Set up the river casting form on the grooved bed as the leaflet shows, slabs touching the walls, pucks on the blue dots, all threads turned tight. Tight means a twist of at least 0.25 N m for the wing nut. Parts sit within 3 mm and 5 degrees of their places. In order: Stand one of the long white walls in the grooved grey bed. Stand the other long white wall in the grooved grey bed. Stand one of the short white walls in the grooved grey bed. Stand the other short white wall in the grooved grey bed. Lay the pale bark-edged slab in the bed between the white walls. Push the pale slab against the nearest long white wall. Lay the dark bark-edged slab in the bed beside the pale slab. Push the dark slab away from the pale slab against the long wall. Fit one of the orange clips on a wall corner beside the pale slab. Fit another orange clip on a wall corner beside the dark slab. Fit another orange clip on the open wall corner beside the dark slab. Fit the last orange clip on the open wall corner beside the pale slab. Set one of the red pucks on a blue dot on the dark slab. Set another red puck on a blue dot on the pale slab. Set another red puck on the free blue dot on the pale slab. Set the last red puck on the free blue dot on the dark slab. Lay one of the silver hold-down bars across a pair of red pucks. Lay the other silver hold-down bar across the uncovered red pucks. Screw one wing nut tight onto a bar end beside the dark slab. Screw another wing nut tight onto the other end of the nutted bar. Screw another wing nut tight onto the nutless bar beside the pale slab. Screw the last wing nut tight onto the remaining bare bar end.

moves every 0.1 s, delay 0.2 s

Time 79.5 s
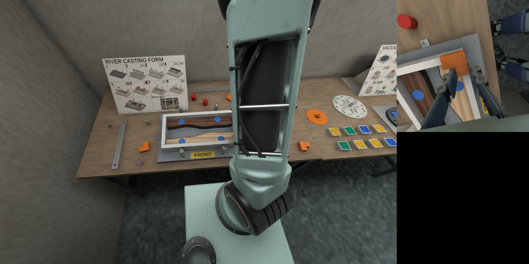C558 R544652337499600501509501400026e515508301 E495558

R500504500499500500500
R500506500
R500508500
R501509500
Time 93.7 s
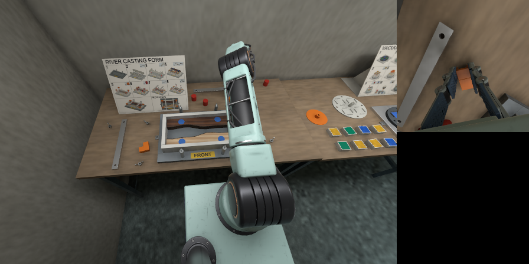C558 R551672429499600500579501439026e528571350 E495558

hold
R498496499500501500500
R495488497
R484481491500504499500
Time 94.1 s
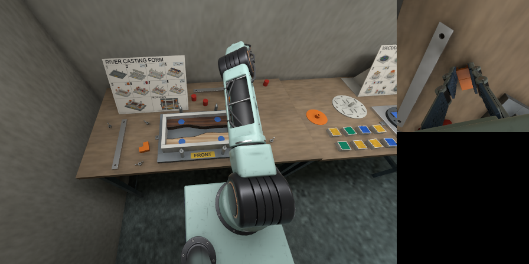C558 R551671429499600500579501439026e527570350 E495558

R470479483500508499500
R458479477500511500500
R454479474499512500500e460467480
R452478472499512500500
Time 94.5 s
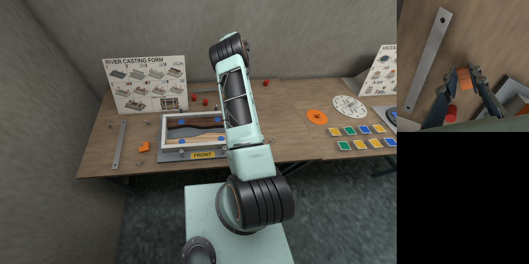C558 R539663423500600501572501431026e517557345 E495558

R450478471499512500500
R451478472499513500500
R451479472499513500500
R452479473499512500500
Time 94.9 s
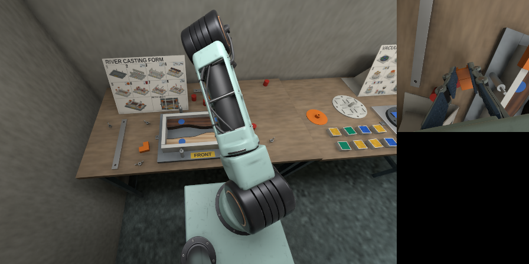C558 R518653410500600501558501418026e500543334 E495558

R452479473499512500500
R451478473499512500500e472484469
R452479473499512500500e474487469
R451479473499513500500e478487468
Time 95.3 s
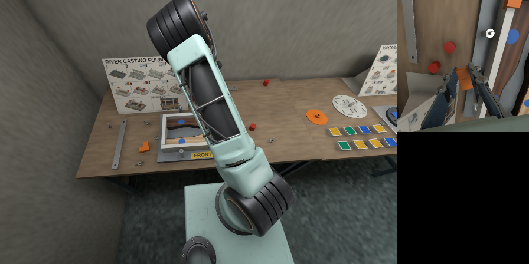C558 R497644398500600501542501409026e488534320 E495558

R452479473499513500500e481488468
R451480472499512500500e482490468
R451484472499512500500e482493470
R454498474500512501500e482499476
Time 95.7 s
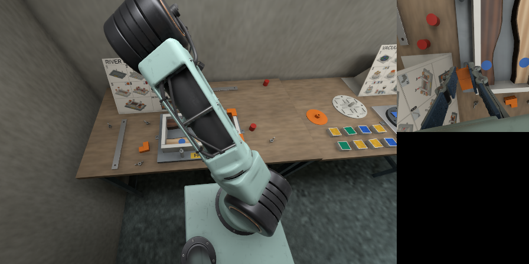C558 R478636387500600501526501403026e481529309 E495558

R463521479500510500500
R476536487500506500500
R489539494
R498532499500501501500
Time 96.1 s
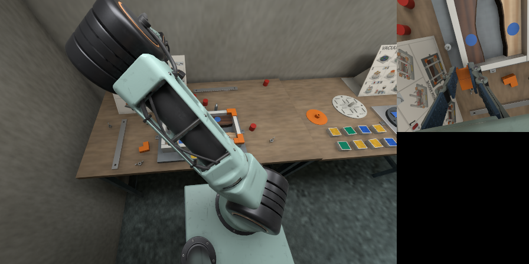C558 R459641376501600500510500400026e471531299 E495558

R501522500
R500514500
hold
R500501500
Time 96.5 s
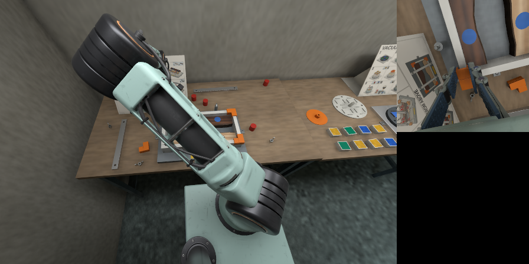C558 R459652376500600500509500400026e469535301 E495558

hold
hold
R501501500
R502503501499500500500
R501506501
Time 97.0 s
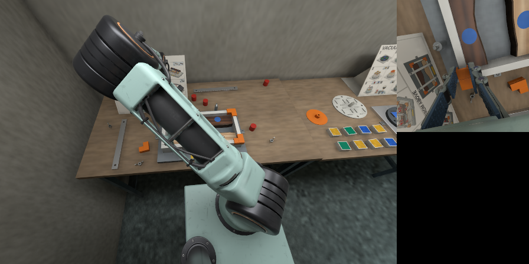C558 R459652376500600500509500400026e469536302 E495558

R500509500
R500510499
R500510500
hold
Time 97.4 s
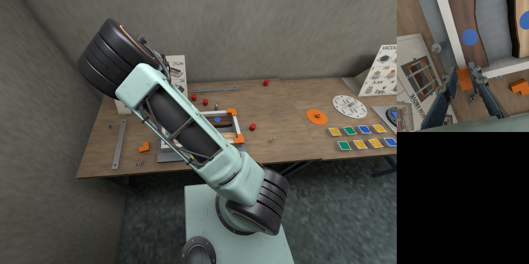C558 R459656376500600499509499400026e468538304 E495558

R500502500
hold
hold
R500502500500500500523
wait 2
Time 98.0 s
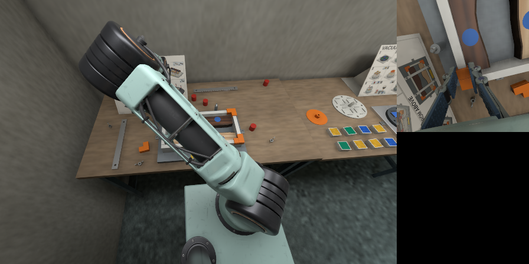C558 R459657376500600500509500400026e468538304 E495558

hold
hold
hold
R500495500
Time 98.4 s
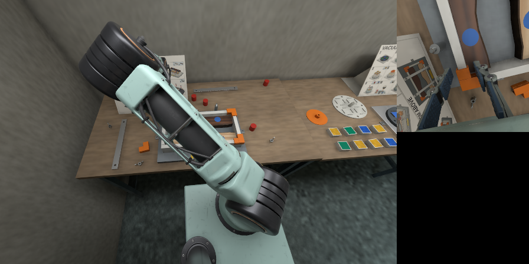C558 R459658376500600500509500400049e468539304 E495558

R500487500500499500500
R497476496500495500500
R492467491500487500500
R486472483500477500500e504482481
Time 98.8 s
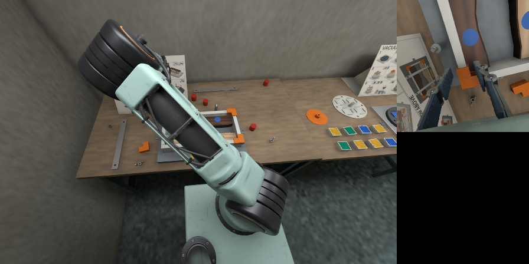C558 R459655376500600500509500400049e468537303 E495558

R480488476500467499500
R476503471500461499500
R475510471499459500500
R476512471499459500500
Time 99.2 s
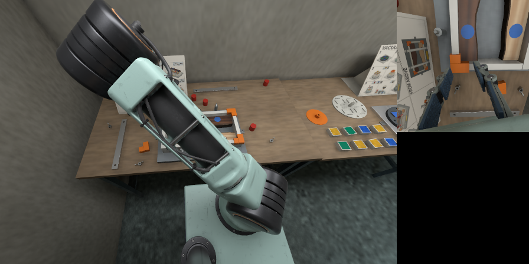C558 R452645368500600500548500412049e471528295 E495558

R476512471500459500500
R475513469500458500500
R476513470500459501500
R477512473499461501500
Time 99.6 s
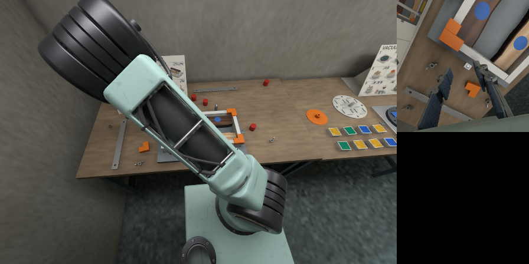C558 R442650355501600500590500457049e471527291 E495558

R479510475499465500500
R482509479500470500500e496502495
R488506485500479500500e497502496
R493504491499488500500e499501499
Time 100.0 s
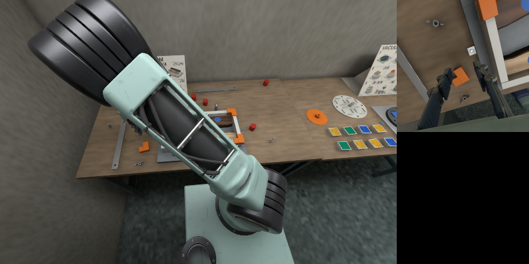C558 R433655344500600500600500506049e471526290 E495558

hold
hold
R500500500500500501500
hold
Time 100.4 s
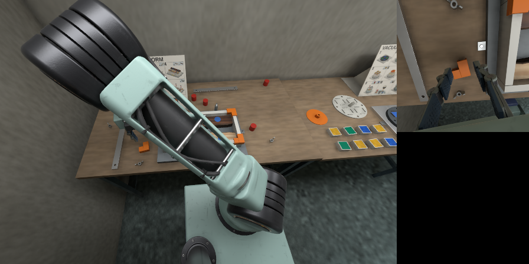C558 R429656340500600500596500527049e470527289 E495558

hold
R499509500
R499518499
R499526500
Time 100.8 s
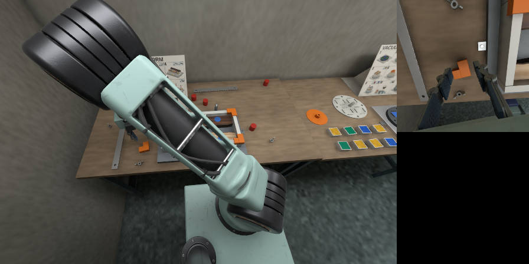C558 R429657340499600500596501527049e469528290 E495558

R500529501
R501526500
R500517499
R500508500
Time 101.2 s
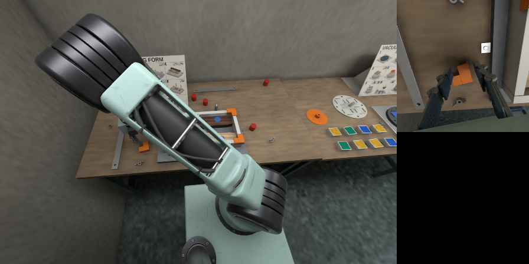C558 R429667340500600500596500527049e466533293 E495558

hold
hold
hold
R500500500500500500460
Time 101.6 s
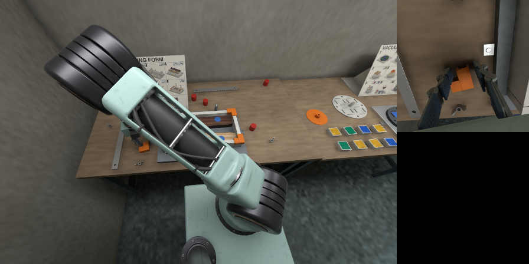C558 R429671340499600500596501527049e465535294 E495558

R500500500500500500460
R500500500500500500460
R500500500500500500460
hold
hold
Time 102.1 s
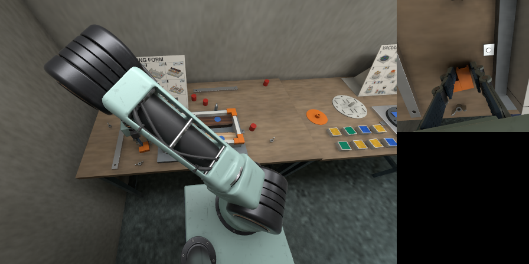C558 R429671340499600500596501527027e465535294 E495558

hold
hold
R500496500
R500487500
